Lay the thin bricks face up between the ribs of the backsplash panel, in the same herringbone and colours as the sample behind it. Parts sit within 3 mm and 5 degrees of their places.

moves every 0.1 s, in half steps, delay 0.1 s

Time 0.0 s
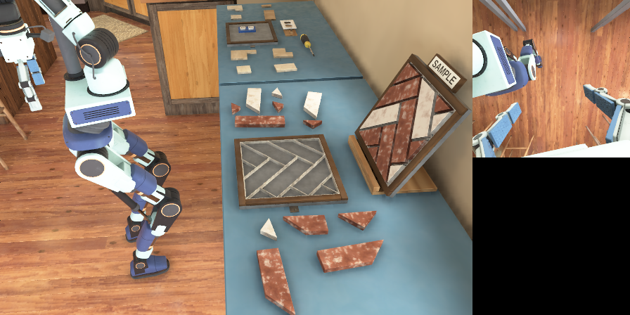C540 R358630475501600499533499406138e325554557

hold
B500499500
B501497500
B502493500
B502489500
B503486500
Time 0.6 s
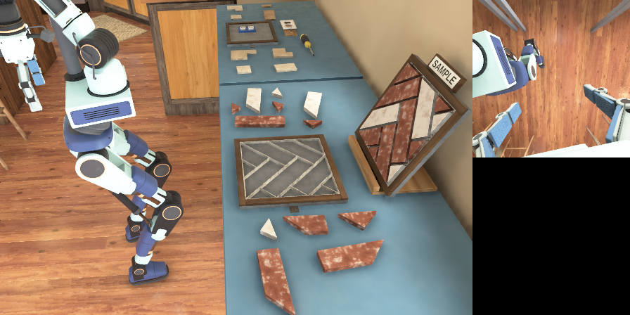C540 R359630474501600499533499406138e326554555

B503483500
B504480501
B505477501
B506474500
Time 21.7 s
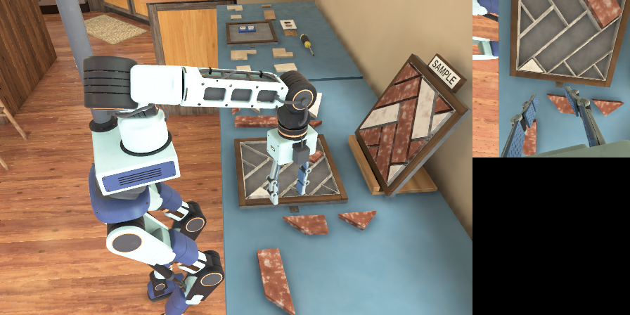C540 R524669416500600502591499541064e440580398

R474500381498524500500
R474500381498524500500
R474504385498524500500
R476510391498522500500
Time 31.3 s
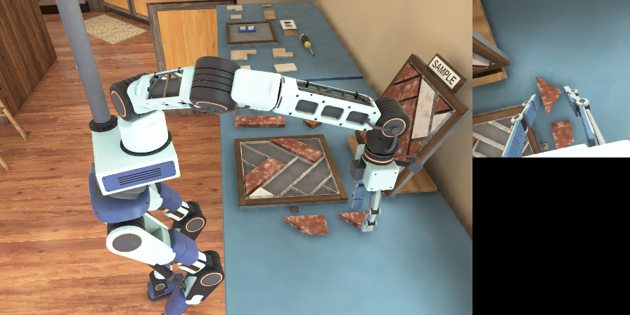C540 R570682411499600500509500400062e485591415

hold
hold
R500500500500502500476
hold
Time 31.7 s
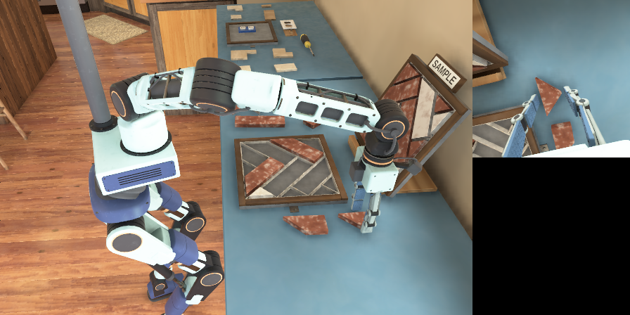C540 R570683411499600500509500400062e485591415

hold
hold
hold
hold
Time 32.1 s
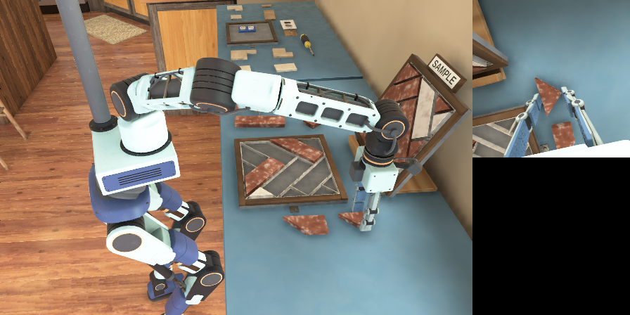C540 R570683411499600500508500400049e485591415

hold
hold
R500482500
R498464506500496500500
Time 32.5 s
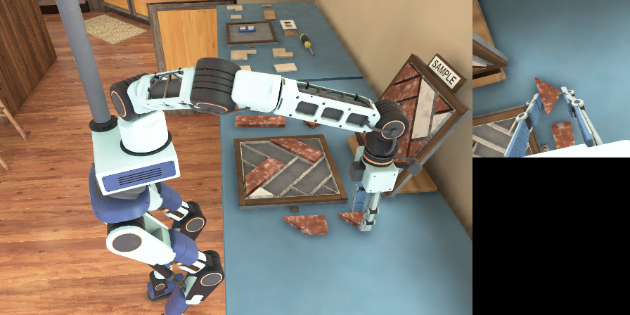C540 R570683411499600500508500400049e485591415

R493446526500486500500
R487442551500472500500
R483454565500454500500e485460517
R482474571500438502500
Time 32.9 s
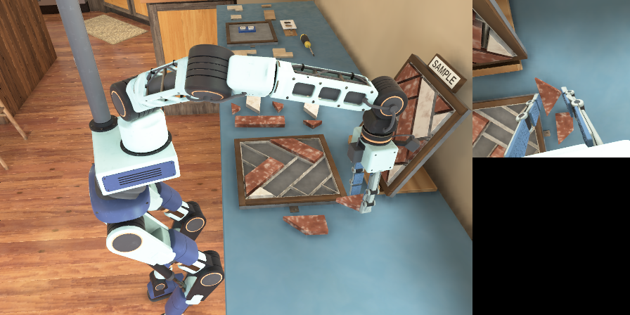C540 R569672418500600500524500403049e482586417

R482488573500432502500
R482492575502432502500
R482494575502432502500
R482500575500430500500
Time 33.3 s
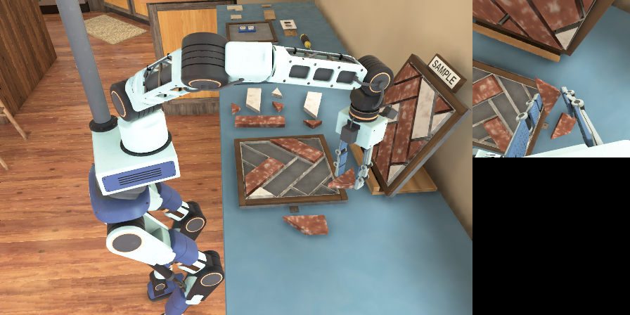C540 R565669434499600500568501427049e480581419

R482502575500430500500
R482500575502432500500
R482500575502432502500
R482500573502432502500
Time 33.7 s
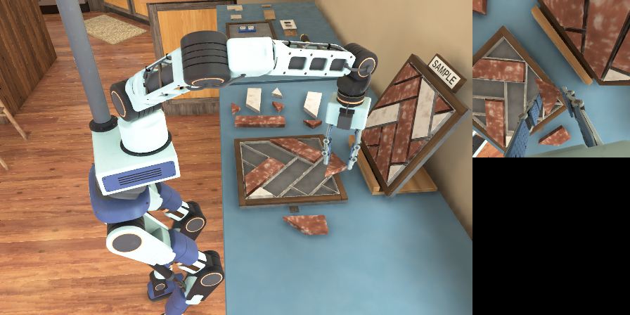C540 R561669451499600500596501471049e480580420

R482500575502432500500
R482500575500432500500
R482502577500432500500
R482504575502432500500
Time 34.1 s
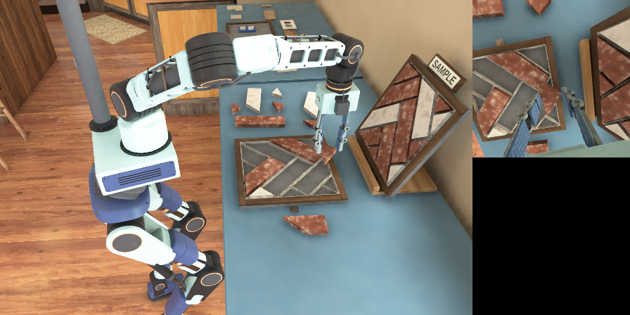C540 R557669467499600500598501522049e483581421

R482504571502434502500
R483504567502440500500
R485510565502450500500
R487512555500462500500
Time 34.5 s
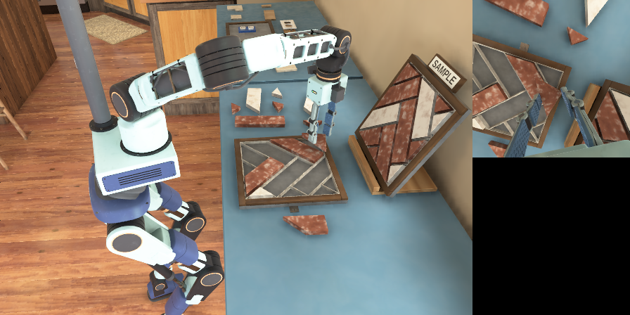C540 R554670483499600501577500564049e488584424

R490514541500478500500
R493514522502490500500
R498510508
hold
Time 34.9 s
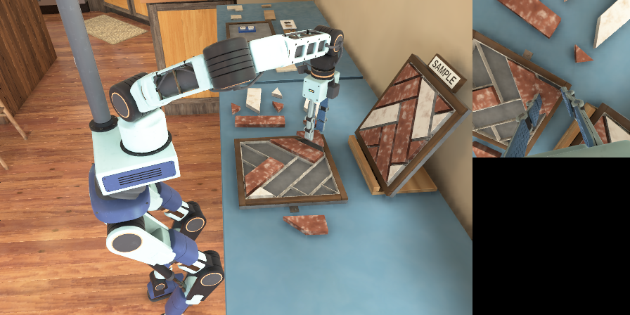C540 R552673490499600501566500575049e491586427

hold
R500500500
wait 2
R500498500498500500500
hold
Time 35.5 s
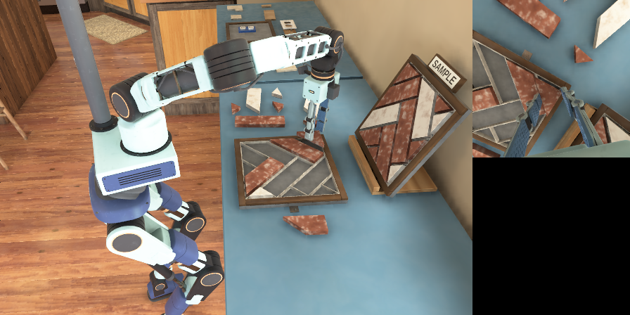C540 R552673490499600501566500575049e492587427

R500500500
R500502500
R500510500
R500518500
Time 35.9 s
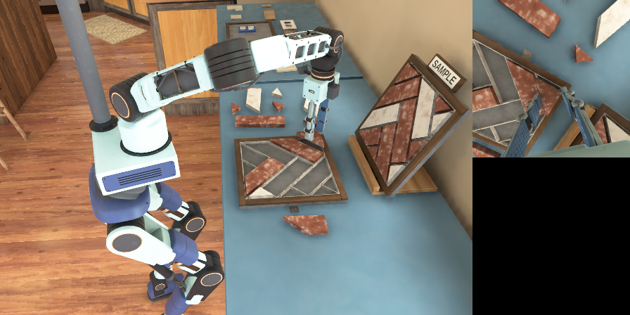C540 R552673490499600500566500575049e492586428

R500520500
R500516500
R500512500
R500508500
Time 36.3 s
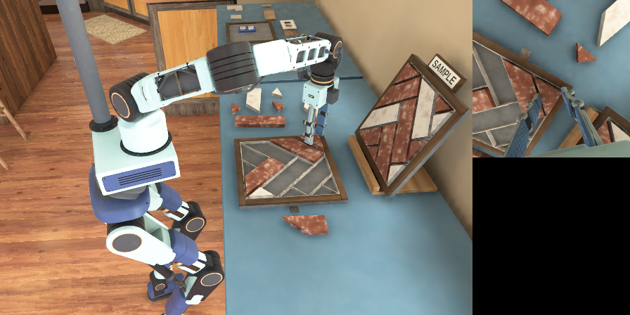C540 R552677490499600500566500575049e493588428

R500504500
hold
hold
hold
R500500500500500500510
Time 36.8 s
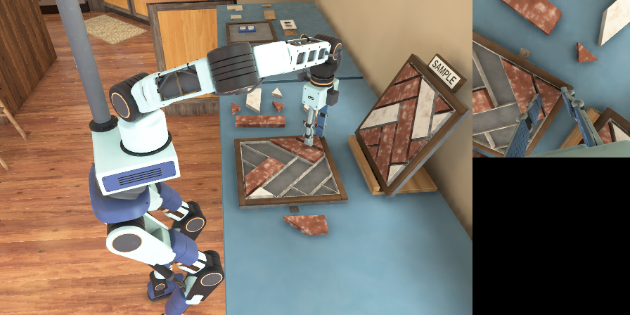C540 R552678490499600500566500575049e493589427

R500500500500500500508
hold
hold
hold
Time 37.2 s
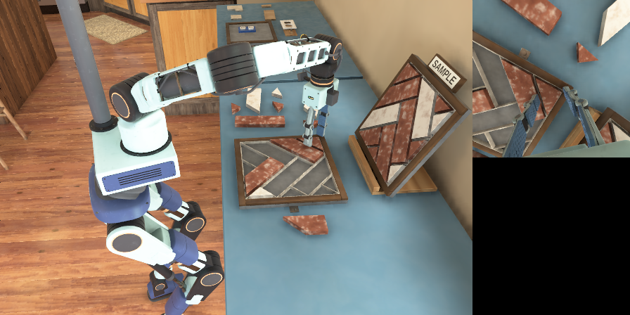C540 R552678490499600500566500575059e493589427

hold
hold
hold
R498470500
R496442500
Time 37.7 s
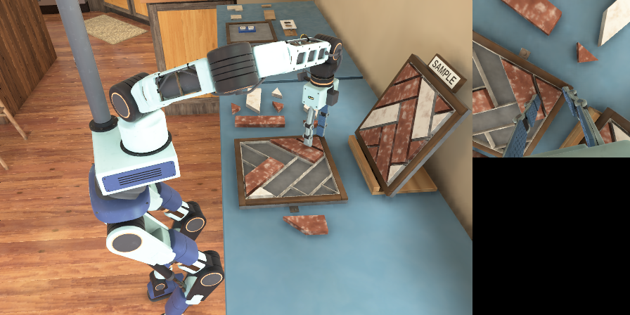C540 R552678490499600500566500575057e493589427

R486428499
R478434497
R472460495
R474486495
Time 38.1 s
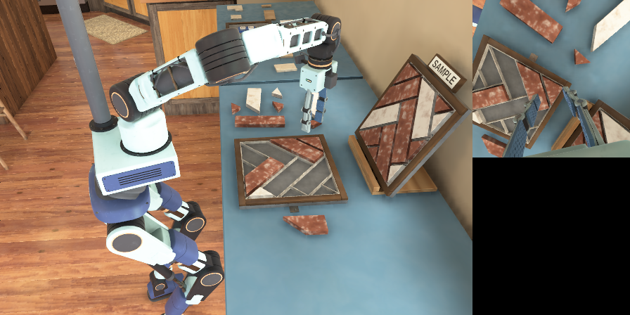C540 R549663490500600500566500575057e488582427

R486500497
hold
R498502500
hold
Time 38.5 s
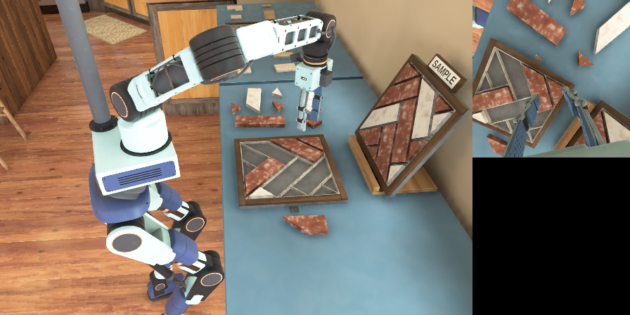C540 R546663489500600500566500575057e486580426

hold
hold
B500502500
B502507500
B503514500
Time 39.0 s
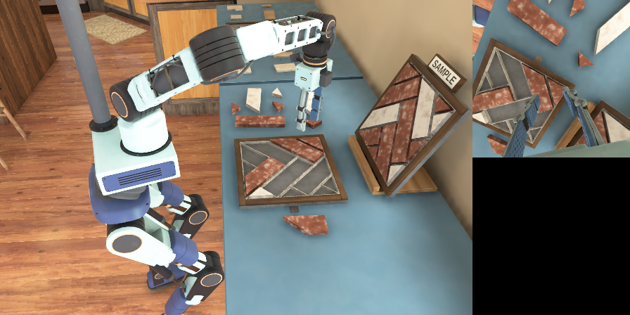C540 R546663490499600500566500575057e486580426

B505520500
B506526500
B507530500
B508533500
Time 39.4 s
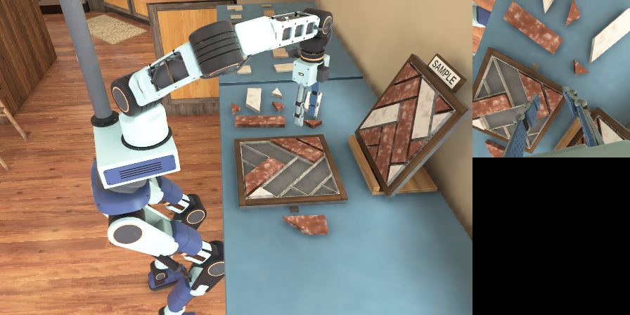C540 R545663498499600501566500575057e485580434

B508534500
B508532500
B507529500
B506525501
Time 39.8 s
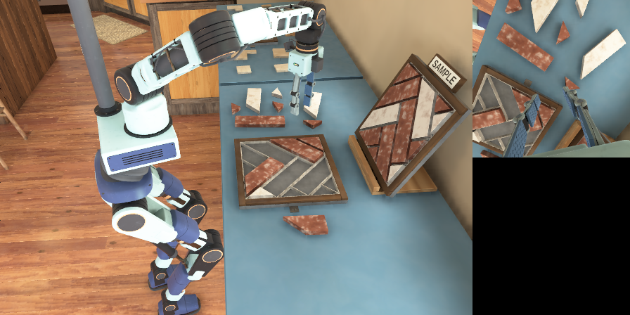C540 R543663513499600500566500575057e483580449

B504520501
B503513500
B502506499
hold
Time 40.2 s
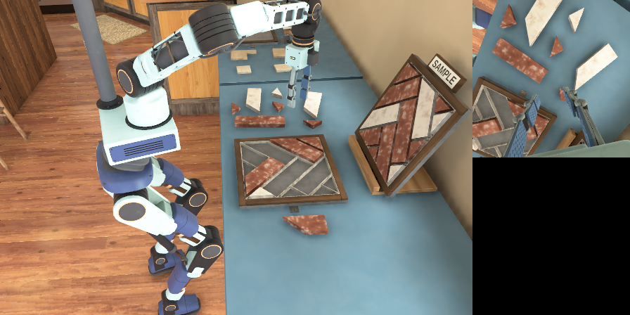C540 R542663522499600500566500575057e482580458

hold
hold
hold
R497500512500502500488
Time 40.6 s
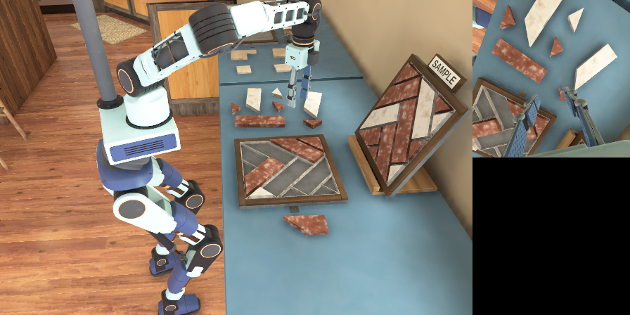C540 R542663522499600500566500575057e482580458

R493500526500504500500
R489502551500514500500
R484502573500524500500
R477502593500534500500
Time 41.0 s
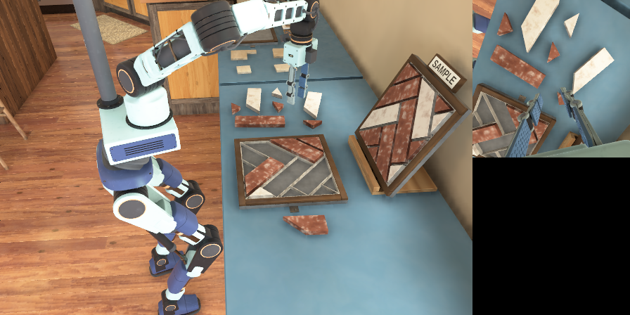C540 R541663528499600500570500571045e484579462

R473502607500540500500
R474506611500544500500
R474510609500544500500
R475518605502542498500
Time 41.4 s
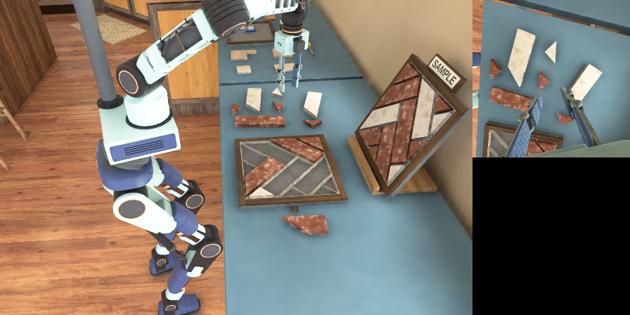C540 R536664549499600500587501549045e489576477

R477526593502540498500
R484536569502532500500
R490542545502522500500
R497536522502512500500
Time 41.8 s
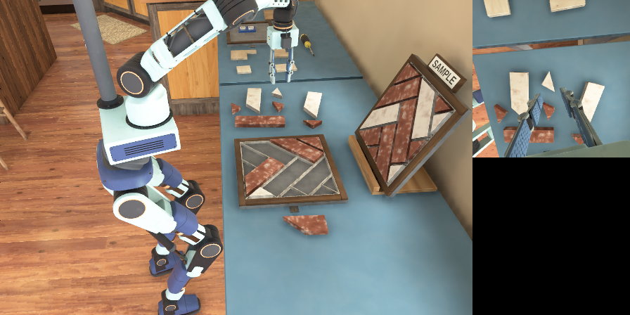C540 R531670569499600500598501522045e494576492

R498526508
R500512500
R500504498
hold
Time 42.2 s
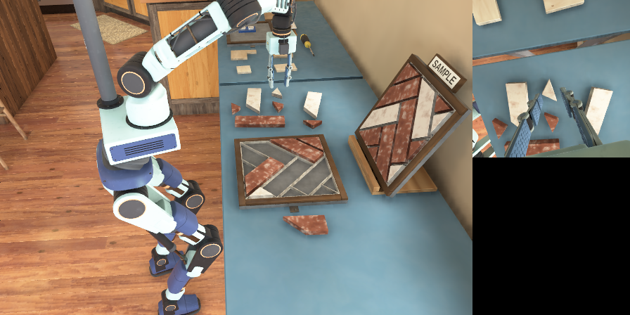C540 R530675572499600500599501517045e496578495

R502500500500502500500
hold
R500500500
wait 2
R492506498500494500500
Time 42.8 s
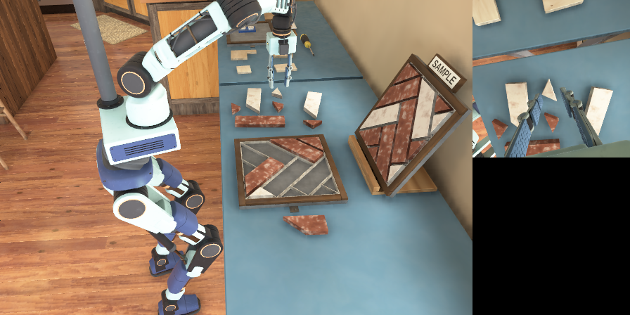C540 R530676572499600500599501516045e496578495

R484512497500488500500
R484516497500490500500
R490518499500494500500
R496522500
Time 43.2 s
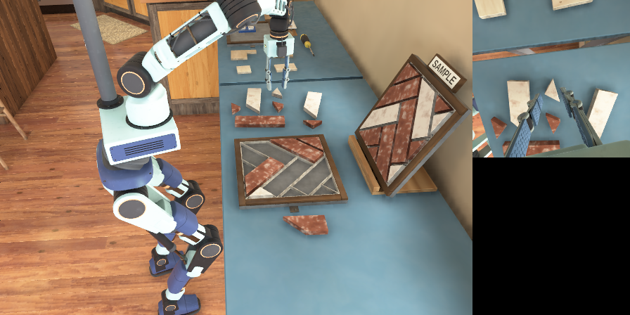C540 R528678572499600500598501522045e496579494

R500522500
R500518500
R500510500
hold
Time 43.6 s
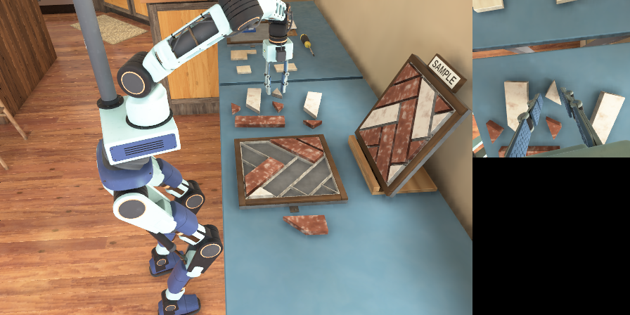C540 R527682572499600500597501523045e497580494

hold
R500500500500500500476
hold
hold
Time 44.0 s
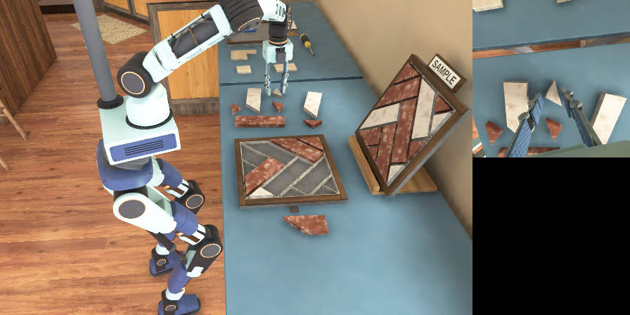C540 R527683572499600500597501523039e497581494

hold
hold
hold
hold
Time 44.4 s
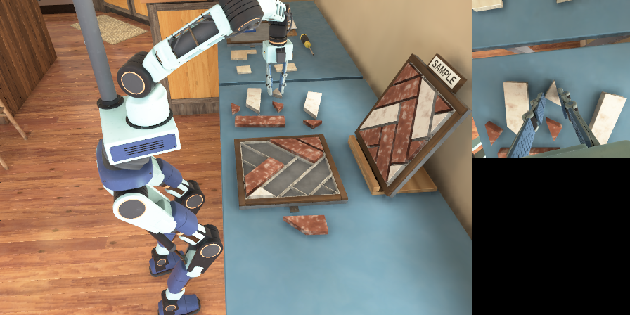C540 R527683572499600500597501523031e497581494

hold
R500482498
R502464492
R504450468500504500500
R511448435500510500500
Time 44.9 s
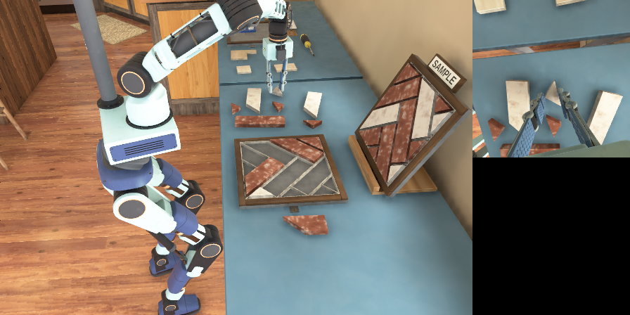C540 R527679571499600500597501523031e496579493

R515458405500524500500
R518476389498538500500
R522492381498548502500
R524498379500550502500
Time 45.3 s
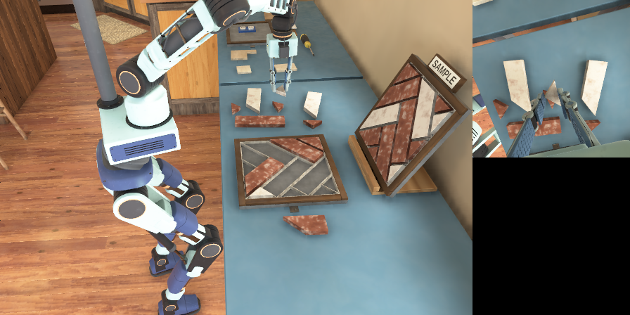C540 R530670553500600501600500506031e487572480

R522500377500550500500
R522498379498548500500
R522500379498548500500
R522500379498550500500
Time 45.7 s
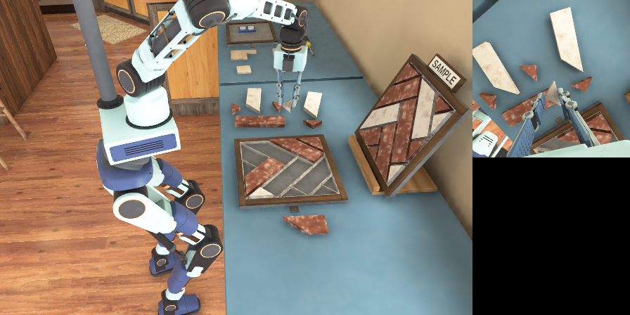C540 R535670526500600501595501469031e476568467

R522500381500550500500
R522498381498548500500e467492474
R522498381498548500500e471496477
R522500383498550500500e477502475
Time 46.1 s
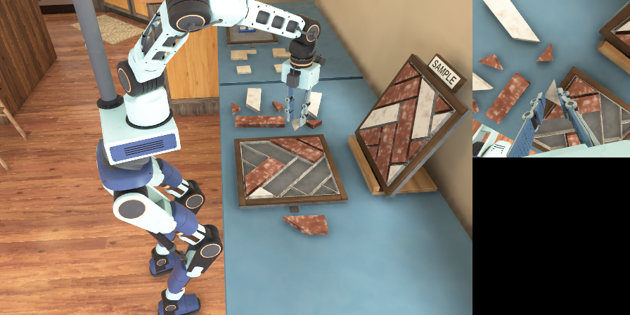C540 R539670500500600501577501436031e468566459

R522500377500550500500e483506475
R522500379500550500500
R522498379498550500500
R522498381498548500500
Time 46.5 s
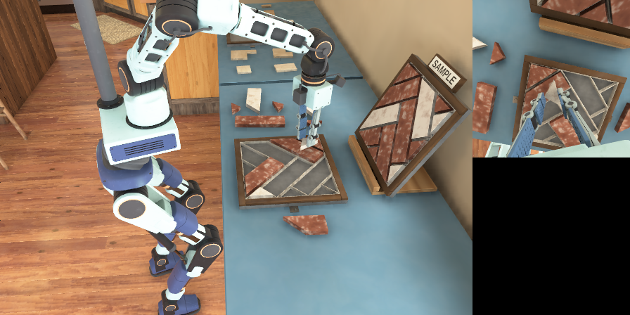C540 R544670474499600502548502412031e464568453

R522502383498546498500
R520506389498542498500
R517508407500530498500
R514510429500518500500
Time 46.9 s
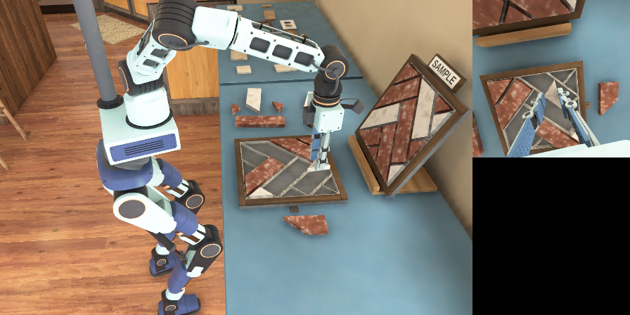C540 R548670448499600501515501401031e464573448

R510514453498508500500
R507516476
R501510490498500498500
hold
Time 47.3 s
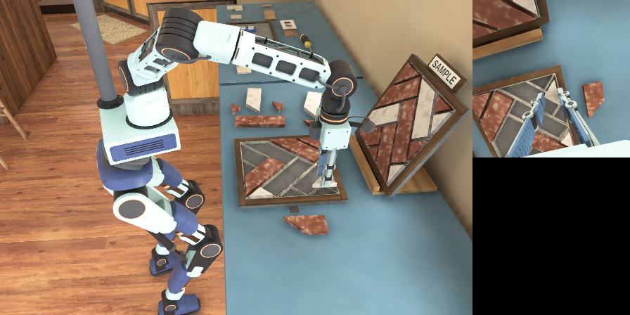C540 R550673437499600501507501400031e466578444

R500500500
hold
hold
hold
R502512502
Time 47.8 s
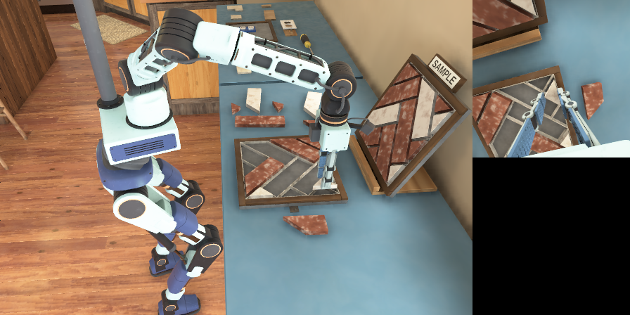C540 R550674436500600500507500400031e465578444

R504524504
R502528502
R500522500
R500516500e501514490
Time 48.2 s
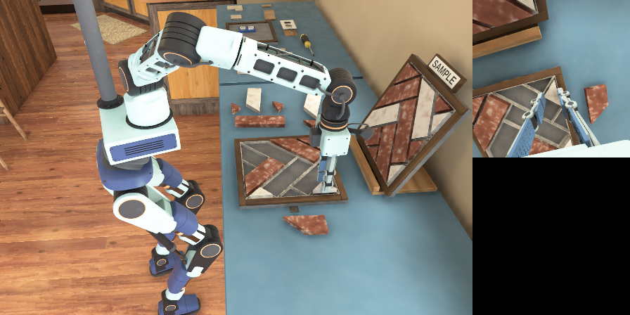C540 R551678437500600501507501400031e467580443

R500512500e501516488
hold
hold
R500504500500498500510
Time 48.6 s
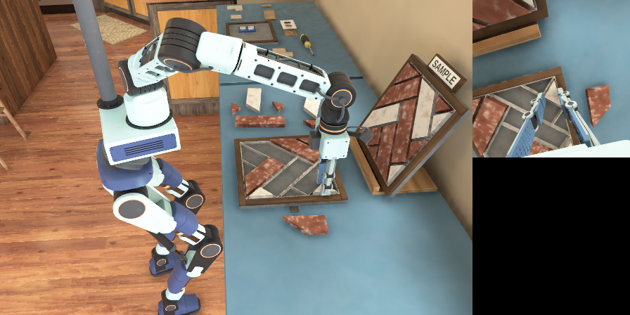C540 R551680437500600500507500400031e467582442

R500504500500500500508
R500502500
hold
hold
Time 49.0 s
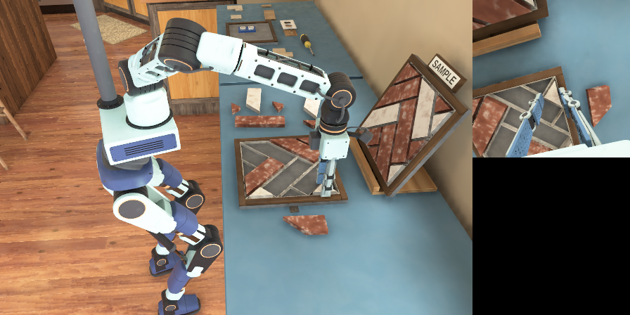C540 R551680437500600500507500400039e467582442

hold
R498474498
R496450492500500500525
R482444459500502500500
R468456424502504502500
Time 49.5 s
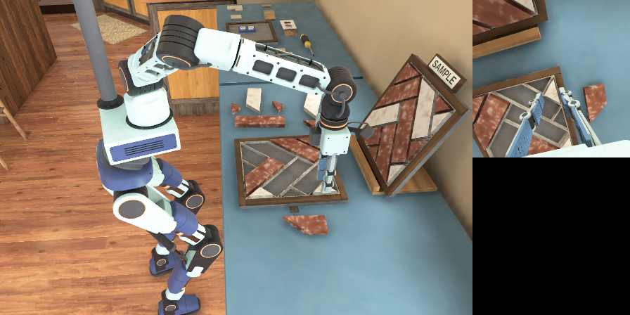C540 R550675436500600500507500400040e465580442

R459476400502506502500
R459500400500508500500
R466520416498508500500
R475532437498506500500
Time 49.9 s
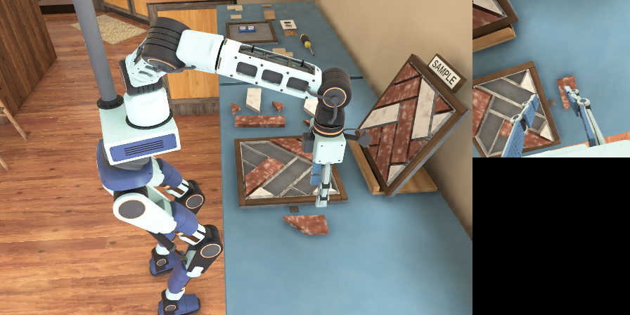C540 R543670418500600501502501400064e459581438

R488532467500504500500
R495524486
R500514496
hold
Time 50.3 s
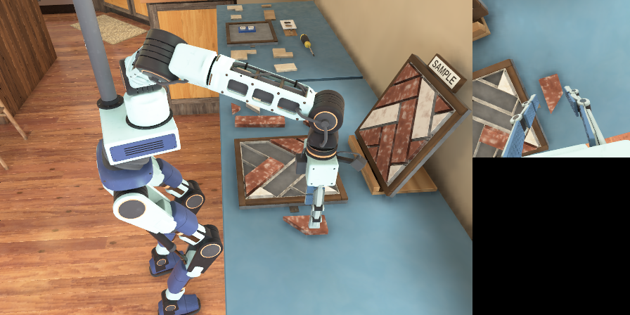C540 R539676409500600501499501400064e457585434

hold
hold
hold
R498514500500496502500
R496526498500492502500
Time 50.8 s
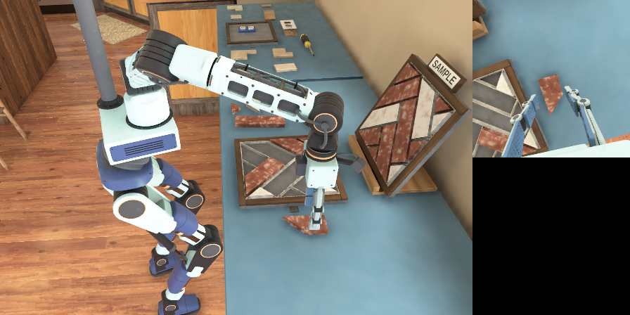C540 R539676409500600501499501400064e457585434

R498532498500492500500
R498526498
R498518500
R500510500
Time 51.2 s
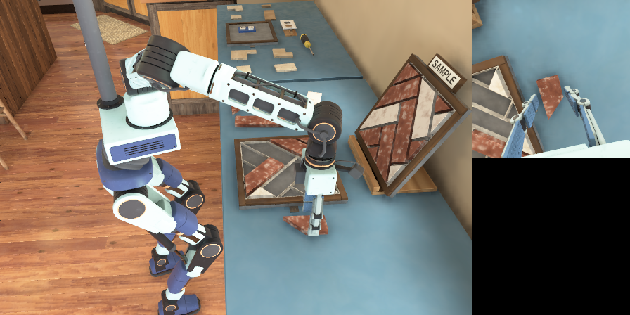C540 R538682408499600501504501400064e457588433

hold
hold
R500500500500500500476
hold
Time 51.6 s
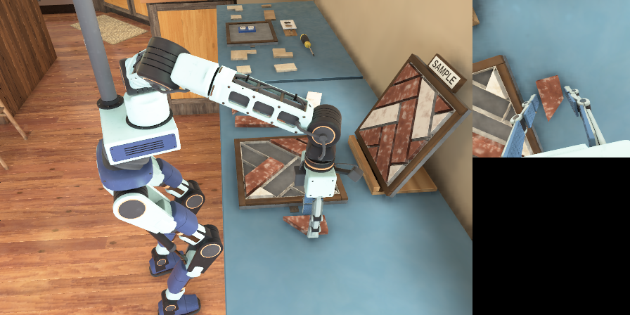C540 R538683408499600501504501400064e457588432

hold
hold
hold
hold
